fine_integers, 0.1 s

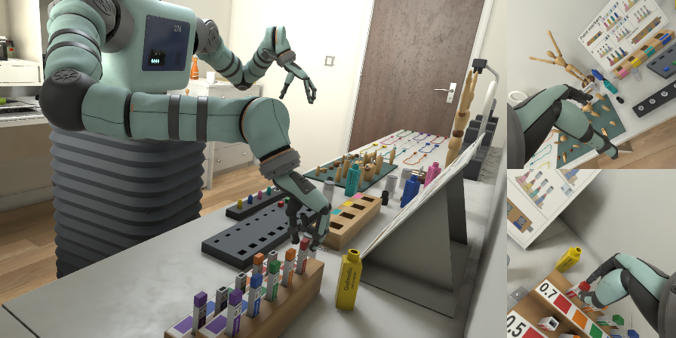R 602 -322 118, 0 1 -100, 98 -18 0, 9, tips 13 24 104, 13 55 106, 6 37 59. L 359 331 266, 0 0 -100, -100 0 0, 81, tips 13 10 103, 18 -89 104, 3 -90 105. Base. Camera 722 -863 396, -36 89 -29, 91 40 10
60233,-32229,11773,-24006,-20115,-176,877,1270,2432,10413,1259,5453,10570,570,3686,5875,35909,33079,26625,22206,-22202,27,8060,1276,1040,10329,1782,-8907,10425,341,-8958,10524,0,0,0

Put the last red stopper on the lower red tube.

60074,-31881,12827,-24009,-20116,-183,854,1288,2470,10416,1258,5394,10563,570,3656,6001,35910,33076,26628,22199,-22195,41,8060,1269,1030,10332,1784,-8902,10426,340,-8951,10525,-11,0,-1
